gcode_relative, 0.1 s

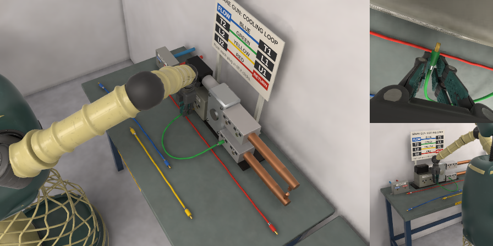R 811 -113 78, -2 0 -100, -1 -100 0, 14. Camera 228 -1034 1321, 34 54 -78, 85 -52 1

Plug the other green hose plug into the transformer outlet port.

G91 G1 X4.0 Y2.4 Z0.2 A0.0 B0.0 C0.0 S0.0
